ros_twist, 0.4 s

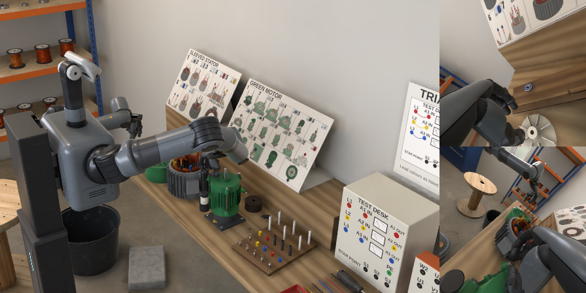R 518 -49 184, 0 0 -100, -9 100 0, 5, tips 17 31 108, 25 61 109, 6 44 74, -13 40 66. L 452 506 119, 0 0 -100, -70 -72 1, 36, tips 17 -20 123, 26 -73 125, 6 -73 125, -13 -40 67. Base. Camera -402 -1595 1292, 46 74 -48, 85 -53 0

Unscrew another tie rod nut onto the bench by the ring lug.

right_twist: {linear: {x: 0.003, y: -0.002, z: 0.002}, angular: {x: 0.00, y: 0.01, z: -1.82}}
right_gripper: {position: 0.005}
right_thumb: {thumb_x: 0.000, thumb_y: 0.000, thumb_z: 0.000}
right_index: {index_x: 0.000, index_y: 0.000, index_z: 0.000}
right_middle: {middle_x: 0.000, middle_y: 0.000, middle_z: 0.000}
right_ring: {ring_x: 0.000, ring_y: 0.000, ring_z: 0.000}
left_twist: {linear: {x: 0.000, y: 0.000, z: 0.000}, angular: {x: 0.00, y: 0.00, z: 0.00}}
left_gripper: {position: 0.036}
left_thumb: {thumb_x: 0.000, thumb_y: 0.000, thumb_z: 0.000}
left_index: {index_x: 0.000, index_y: 0.000, index_z: 0.000}
left_middle: {middle_x: 0.000, middle_y: 0.000, middle_z: 0.000}
left_ring: {ring_x: 0.000, ring_y: 0.000, ring_z: 0.000}
cmd_vel: {linear: {x: 0.000, y: 0.000}, angular: {z: 0.000}}
